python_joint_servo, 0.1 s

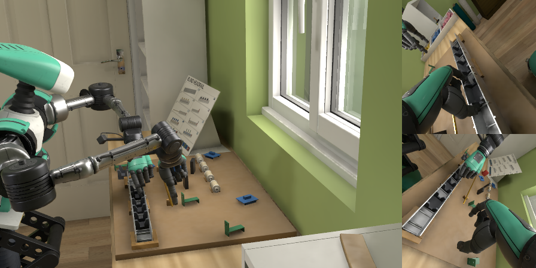R joints 126 75 -100 100 126 -73 -70, 521 -280 140, 16 0 -99, 1 100 0, 44, tips 15 6 125, 15 87 125, 6 44 74, -10 40 66, -21 39 60. L joints 112 41 -97 120 91 -48 -14, 442 -25 51, 14 2 -99, -1 100 2, 34, tips 15 -12 124, 15 -78 125, 6 -45 63, -10 -42 56, -22 -42 51. Torso joints 117. Base. Camera 393 -1501 686, 16 94 -30, 98 -18 -4
right.servo_j([2.196, 1.312, -1.745, 1.753, 2.206, -1.281, -1.226])
right.gripper.move(0.044)
right.move_thumb(0.015, 0.006, 0.125)
right.move_index(0.015, 0.087, 0.125)
right.move_middle(0.006, 0.044, 0.074)
right.move_ring(-0.010, 0.040, 0.066)
right.move_little(-0.021, 0.039, 0.060)
left.servo_j([1.951, 0.712, -1.698, 2.088, 1.585, -0.837, -0.241])
left.gripper.move(0.034)
left.move_thumb(0.015, -0.012, 0.124)
left.move_index(0.015, -0.078, 0.125)
left.move_middle(0.006, -0.045, 0.063)
left.move_ring(-0.010, -0.042, 0.056)
left.move_little(-0.022, -0.042, 0.051)
torso.move(0.117)
base.move(0.000, 0.000, 0.000)

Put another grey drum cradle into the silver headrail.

right.servo_j([2.195, 1.312, -1.745, 1.751, 2.207, -1.281, -1.227])
right.move_thumb(0.015, 0.007, 0.124)
right.move_middle(0.006, 0.044, 0.075)
right.move_ring(-0.010, 0.040, 0.067)
right.move_little(-0.021, 0.039, 0.059)
left.servo_j([1.932, 0.728, -1.695, 2.086, 1.597, -0.817, -0.266])
left.gripper.move(0.019)
left.move_thumb(0.016, -0.034, 0.121)
left.move_index(0.017, -0.058, 0.121)
left.move_ring(-0.011, -0.042, 0.057)
left.move_little(-0.021, -0.041, 0.051)
